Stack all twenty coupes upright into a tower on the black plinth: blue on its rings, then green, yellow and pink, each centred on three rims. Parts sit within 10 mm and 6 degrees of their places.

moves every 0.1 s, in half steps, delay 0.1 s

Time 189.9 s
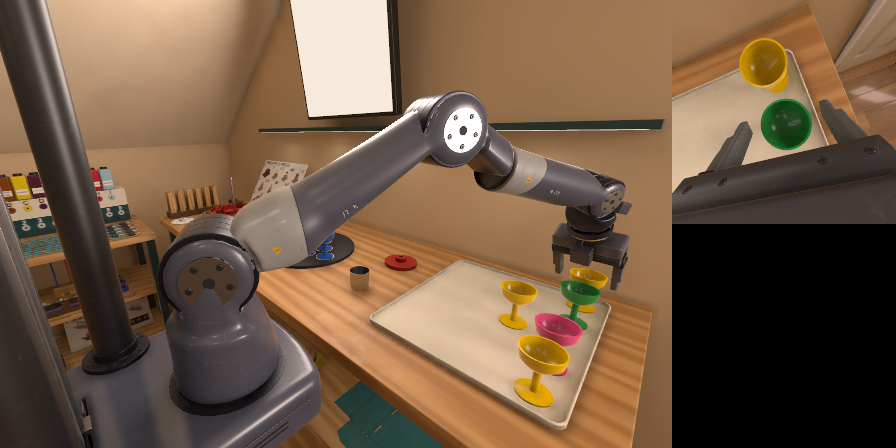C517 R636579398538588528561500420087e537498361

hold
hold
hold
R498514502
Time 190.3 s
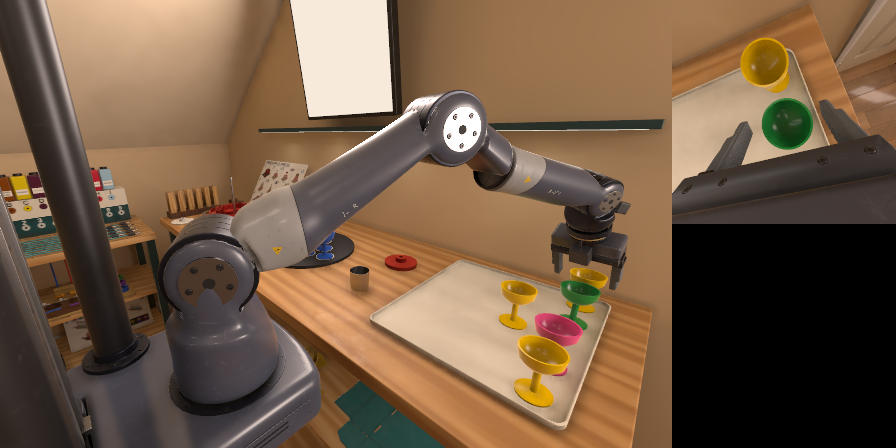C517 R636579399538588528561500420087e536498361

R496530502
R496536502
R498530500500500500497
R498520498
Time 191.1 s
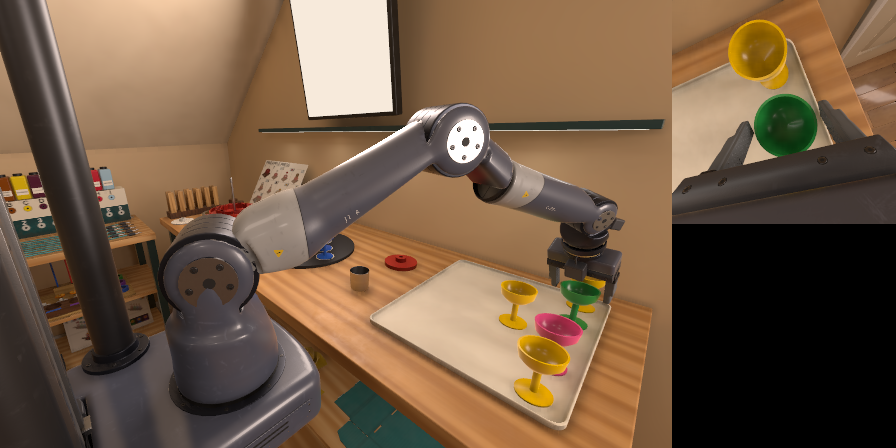C517 R635588399537588528560500420084e538502362

R498498500500500500481
hold
hold
hold
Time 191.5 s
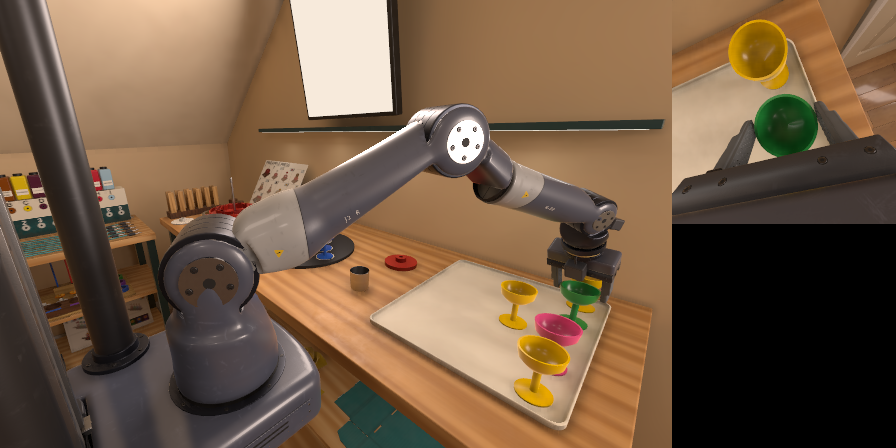C517 R635588399537588528560500420071e538502362

hold
hold
R498498498500500500493
R498498498500500500504
hold
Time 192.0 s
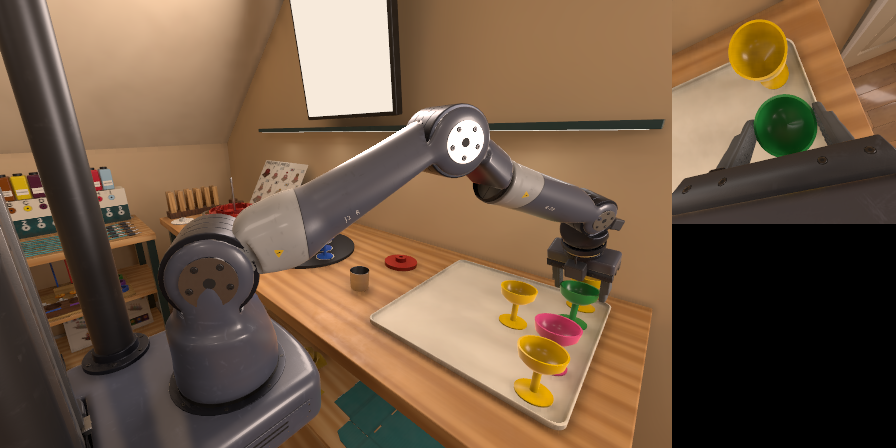C517 R635588399537588528561500420070e538502362

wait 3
R498476500
R494450501
R483424508500498498500
R470412517500494500500
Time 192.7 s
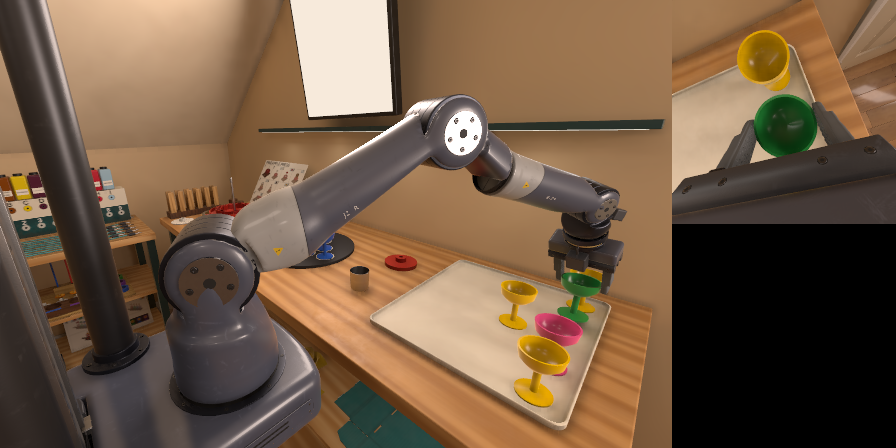C517 R635581399538588528561500420070e537499362

R451414531500492500500
R433430543500490500500
R422450552500486500500
R416464558500482502500
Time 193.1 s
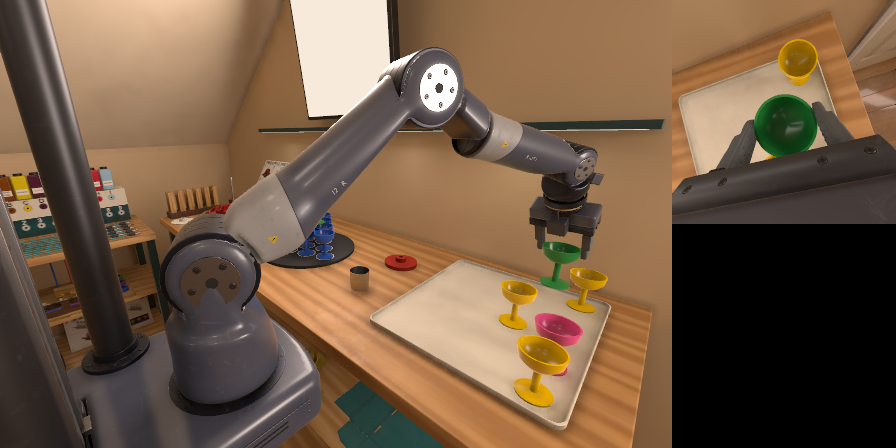C517 R623565407536588531566499425070e528485363

R412480559500480502500
R410488559502478500500
R407492561502478500500
R408494559500476500500
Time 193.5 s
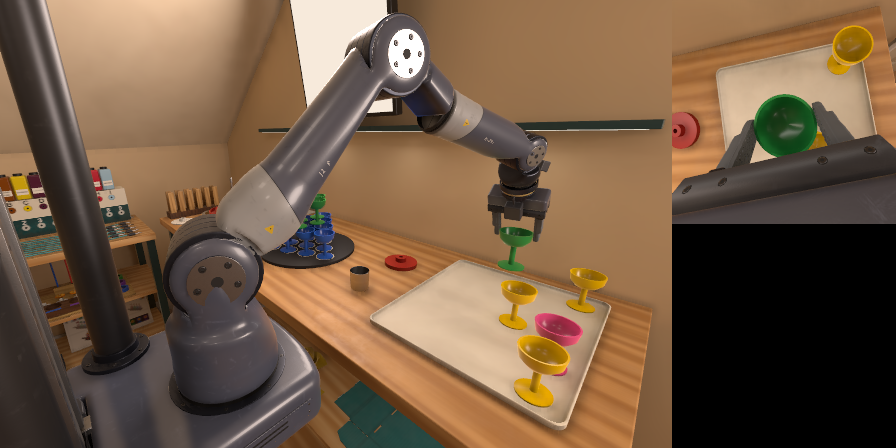C517 R604561421531588536577500436070e517475366

R409494561500474502500
R409494561500474502500
R407496561500472500500
R408494559500472500500
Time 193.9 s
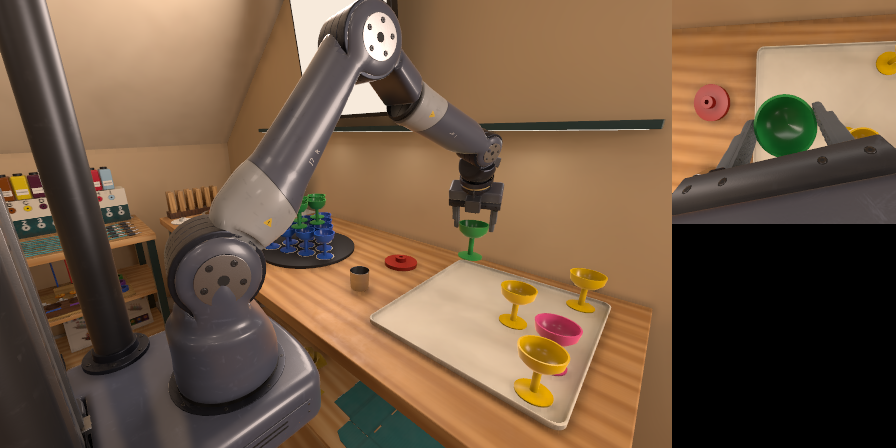C517 R584560434523588541587500451070e508469370

R410494559500472502500
R409494561502470502500
R409496561502470500500
R408494559500470500500
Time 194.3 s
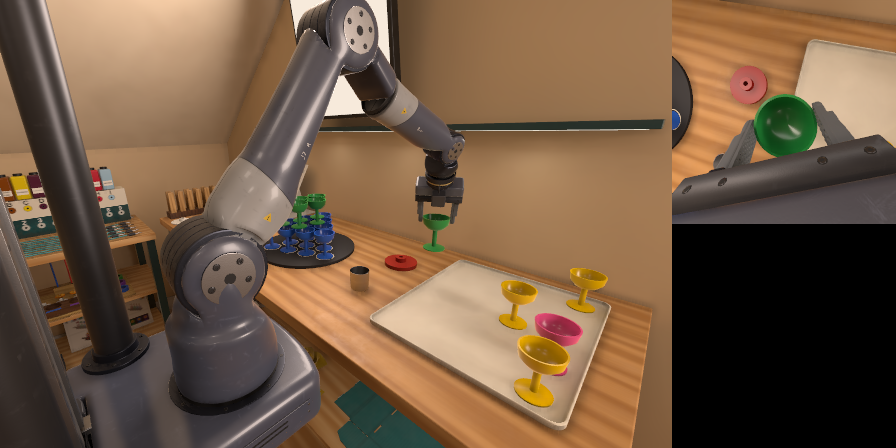C517 R564559448513588545596500472070e500466374

R410494559500470500500
R410494559500470500500
R408494559500470500500
R408494559502472502500
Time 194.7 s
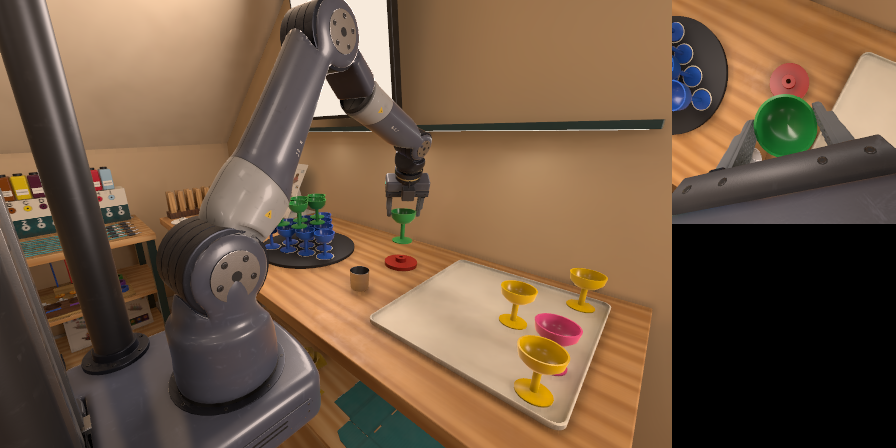C517 R544558462503588547600499494070e494464379

R410494559502472502500
R412494559500472500500
R410494559500474500500
R410496557500476500500
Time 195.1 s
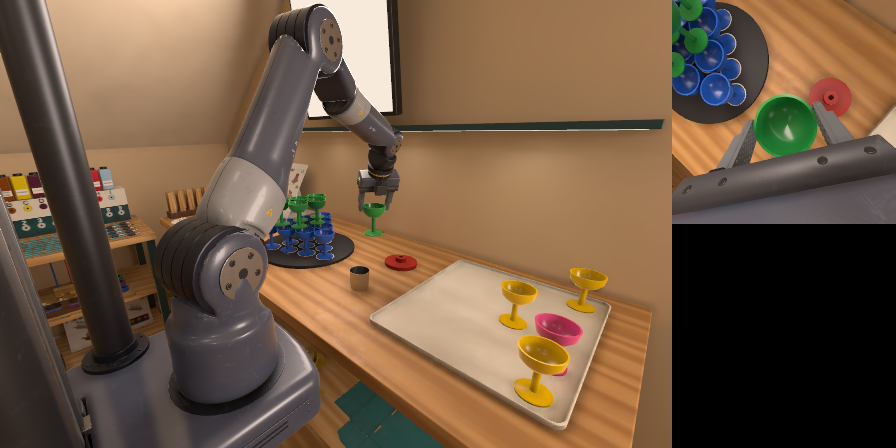C517 R522557477492588546598500517070e487465386

R410494559502476500500
R412494557502478502500
R412494557500478502500
R414494558500480500500
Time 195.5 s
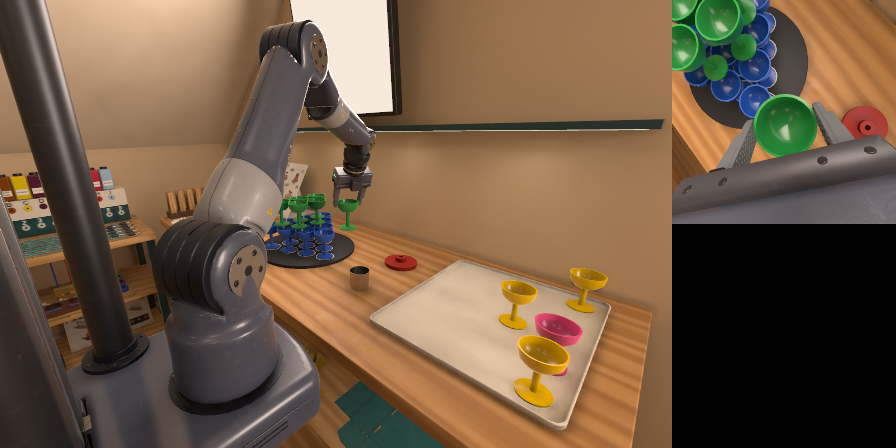C517 R502556490484588544594500534070e481469394

R412498557502482500500
R416500554502486500500
R433504541500490500500
R455506530500492500500
